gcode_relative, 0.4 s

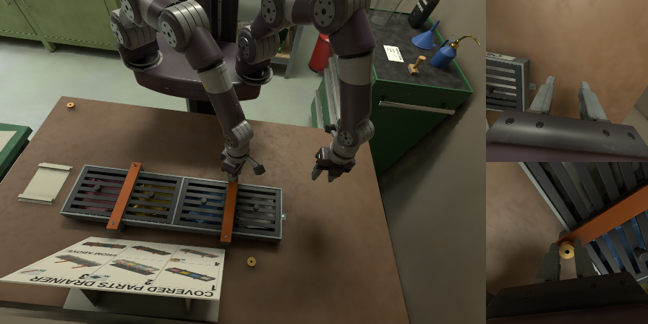R 363 164 76, 1 1 -100, 91 -41 0, 27. L 370 445 146, 0 0 -100, 0 100 0, 42. Base. Camera 770 166 812, -53 3 -85, -8 99 8

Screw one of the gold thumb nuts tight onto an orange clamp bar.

T1 G91 G1 X0.5 Y0.4 Z0.5 A0.2 B-0.3 C0.1 S41.5
T2 G91 G1 X-0.2 Y-0.3 Z0.2
